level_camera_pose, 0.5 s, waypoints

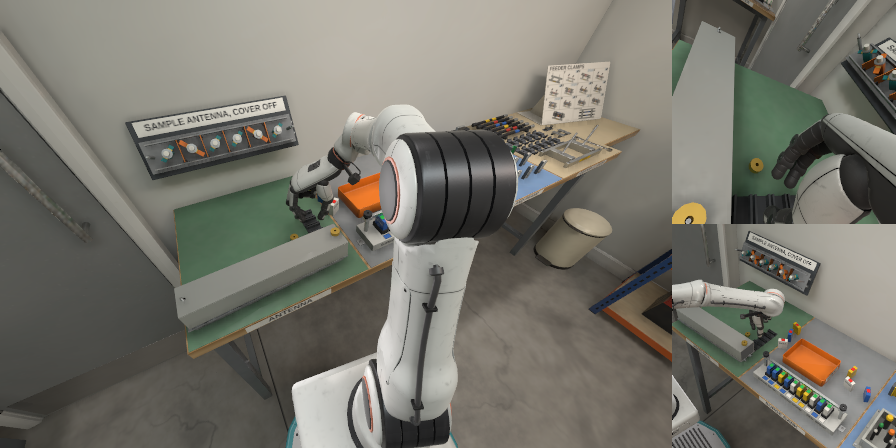R -76 529 567, -1 100 0, -100 -1 4, 35, tips 22 38 176, 34 94 178, 9 94 178, -14 57 94, -30 56 85. Base. Camera 611, 0 71 70, 100 0 0
R481632392499600500400499504035t500500500i500500500m500500500r500500500l500500500 B500500500

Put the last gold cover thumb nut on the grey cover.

R481632392498600500400498504035i500501500m500501500 B502556500
